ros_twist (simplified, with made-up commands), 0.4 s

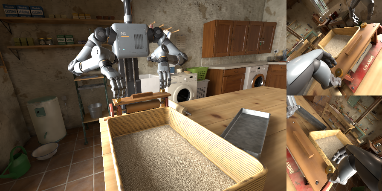R 511 -211 1003, 0 0 -100, 94 34 0, 43, tips 17 17 124, 26 76 125, 6 77 125, -15 77 121. L 456 69 1002, 0 0 -100, -94 34 0, 43, tips 17 -17 123, 26 -76 125, 6 -77 125, -15 -77 121. Base. Camera 1149 -296 1163, -91 31 -28, 34 94 -6

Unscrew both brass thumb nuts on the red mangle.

right_twist: {linear: {x: -0.004, y: -0.004, z: -0.036}, angular: {x: -0.03, y: 0.00, z: 0.00}}
right_gripper: {position: 0.042}
right_thumb: {thumb_x: 0.000, thumb_y: 0.000, thumb_z: 0.000}
right_index: {index_x: 0.000, index_y: 0.000, index_z: 0.000}
right_middle: {middle_x: 0.000, middle_y: 0.000, middle_z: 0.000}
right_ring: {ring_x: 0.000, ring_y: 0.000, ring_z: 0.000}
left_twist: {linear: {x: 0.009, y: -0.003, z: -0.025}, angular: {x: -0.01, y: 0.02, z: -0.98}}
left_gripper: {position: 0.043}
left_thumb: {thumb_x: 0.000, thumb_y: 0.000, thumb_z: 0.000}
left_index: {index_x: 0.000, index_y: 0.000, index_z: 0.000}
left_middle: {middle_x: 0.000, middle_y: 0.000, middle_z: 0.000}
left_ring: {ring_x: 0.000, ring_y: 0.000, ring_z: 0.000}
cmd_vel: {linear: {x: 0.000, y: 0.000}, angular: {z: 0.000}}
